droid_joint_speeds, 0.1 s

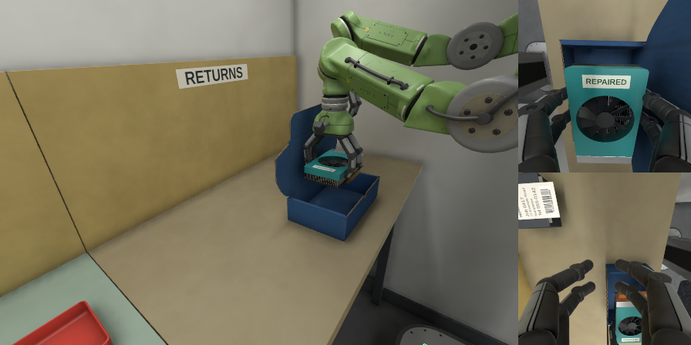R joints -3 -6 67 48 125 141 -51, 529 -175 1021, 0 0 -100, -100 0 0, 30, tips 19 -23 147, 18 23 147, -18 23 147, -18 -22 147. L joints -21 -5 33 82 124 142 -35, 453 56 943, 0 0 -100, 100 -1 0, 89, tips 19 54 147, 18 -51 147, -18 -51 146, -18 54 147. Torso joints 837. Base. Camera 212 627 1207, 59 -69 -41, -78 -63 -7

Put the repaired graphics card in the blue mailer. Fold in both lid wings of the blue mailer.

[0.00, 0.00, 0.00, 0.00, 0.00, 0.00, 0.00, 0.76, 0.000, 0.000, 0.000, 0.000, 0.000, 0.000, 0.000, 0.000, 0.000, 0.000, 0.000, 0.000, 0.00, 0.08, -0.26, 0.01, 0.25, -0.33, 0.25, 0.41, 0.000, 0.000, 0.000, 0.000, 0.000, 0.000, 0.000, 0.000, 0.000, 0.000, 0.000, 0.000, 0.000, 0.000, 0.000, 0.00]
